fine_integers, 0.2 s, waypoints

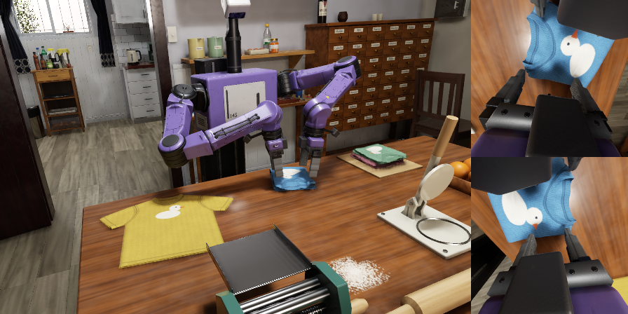R 406 -45 64, 6 11 -99, 90 -44 0, 58. L 453 57 61, -5 -11 -99, -92 39 0, 94. Base. Camera 1282 -696 531, -82 45 -35, 50 87 -5
40555,-4458,6390,-26010,-16319,-1679,5834,45308,5697,6141,16803,-25257,991,9400,0,0,0

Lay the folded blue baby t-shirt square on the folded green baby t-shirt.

40771,-3836,6028,-26000,-16350,-1704,5834,45308,5697,5941,16032,-25707,1042,9400,0,0,6
